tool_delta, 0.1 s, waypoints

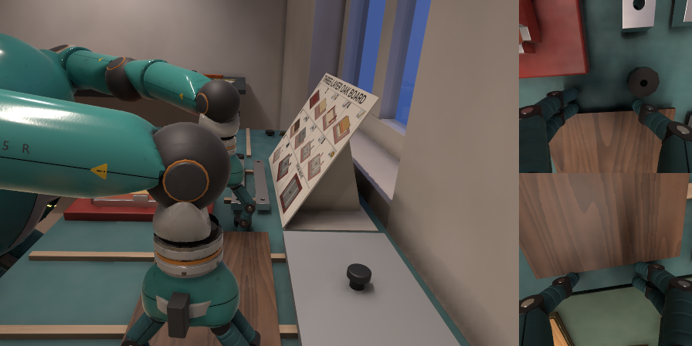R -55 337 263, 0 100 -3, 100 -1 -8, 71, tips 0 -44 145, 12 45 147, -12 44 147. L -64 340 587, 0 100 0, 100 0 -8, 71, tips 0 44 146, 12 -44 147, -12 -45 146. Base. Camera 1178, 1 36 93, 100 -4 0

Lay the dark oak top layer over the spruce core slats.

R505500490501502500502t500499500i500499500m500500500 L495500490499499501501t500501500i500500500m500501501 B500499500
